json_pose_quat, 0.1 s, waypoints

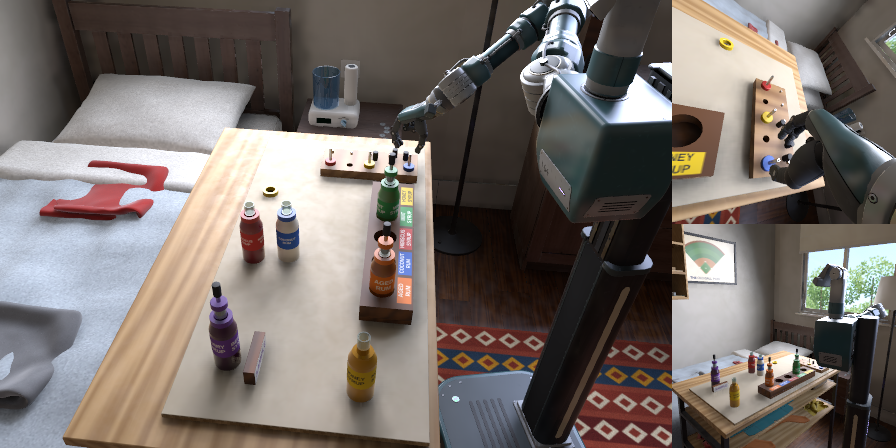R 256 -459 123, 0 0 -100, 75 -66 0, 41, tips 15 19 124, 24 75 125, 6 74 125, -10 40 66, -21 39 59. Base. Camera 630 845 934, -11 -77 -63, -99 13 2
{"arm": {"position": [0.256, -0.459, 0.123], "rotation": [0.003, 0.910, 0.414, 0.000], "gripper": 0.041, "thumb": [0.015, 0.019, 0.124], "index": [0.024, 0.075, 0.125], "middle": [0.006, 0.074, 0.125], "ring": [-0.010, 0.040, 0.066], "little": [-0.021, 0.039, 0.059]}, "base": [0.000, 0.000, 0.000]}

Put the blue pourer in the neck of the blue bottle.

{"arm": {"position": [0.243, -0.470, 0.110], "rotation": [0.002, 0.908, 0.420, -0.002]}}
